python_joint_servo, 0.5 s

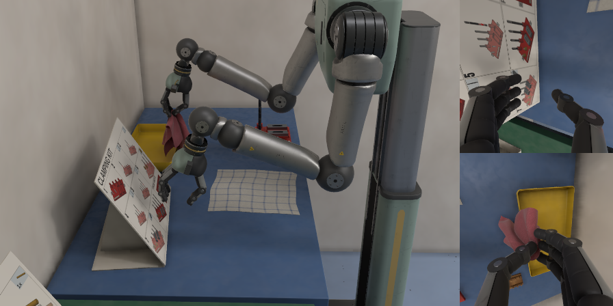R joints 20 -1 11 101 -8 -104 -2, 609 -296 1035, 28 -1 -96, 96 -2 28, 0, tips 0 -8 144, 23 5 146, 0 10 148, -23 5 146. L joints 1 1 -4 116 5 -97 -1, 520 215 986, 33 -2 -94, -94 1 -33, 50, tips 0 35 145, 23 -33 147, 0 -33 147, -23 -33 147. Torso joints 904. Base. Camera 313 1427 1699, 5 -90 -43, -100 -5 -2
right.servo_j([0.357, -0.017, 0.194, 1.755, -0.146, -1.819, -0.034])
right.gripper.move(0.000)
right.move_thumb(0.000, -0.008, 0.144)
right.move_index(0.023, 0.005, 0.146)
right.move_middle(0.000, 0.010, 0.148)
right.move_ring(-0.023, 0.005, 0.146)
left.servo_j([0.015, 0.022, -0.077, 2.026, 0.087, -1.699, -0.019])
left.gripper.move(0.050)
left.move_thumb(0.000, 0.035, 0.145)
left.move_index(0.023, -0.033, 0.147)
left.move_middle(0.000, -0.033, 0.147)
left.move_ring(-0.023, -0.033, 0.147)
torso.move(0.904)
base.move(0.000, 0.000, 0.000)

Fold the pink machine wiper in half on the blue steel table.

right.servo_j([0.347, 0.003, 0.159, 1.609, -0.137, -1.665, -0.006])
right.move_thumb(0.000, -0.005, 0.143)
right.move_middle(0.000, 0.005, 0.146)
left.move_ring(-0.023, -0.033, 0.146)
